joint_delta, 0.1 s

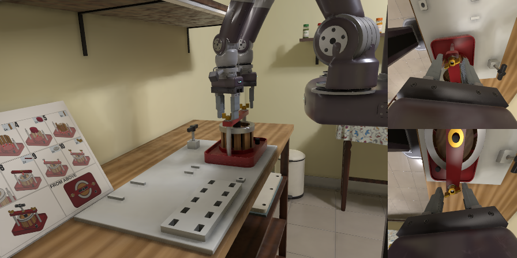R joints -4 13 32 108 0 27 80, 388 -170 1029, 0 0 -100, 97 23 0, 46. L joints -27 18 32 97 0 33 -81, 389 21 1029, -1 0 -100, 95 -31 -1, 46. Torso joints 815. Base. Camera 80 936 1222, 42 -88 -24, -91 -42 -5

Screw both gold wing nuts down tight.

R501499500501499500225500 L501500499500503500771500 B500500500
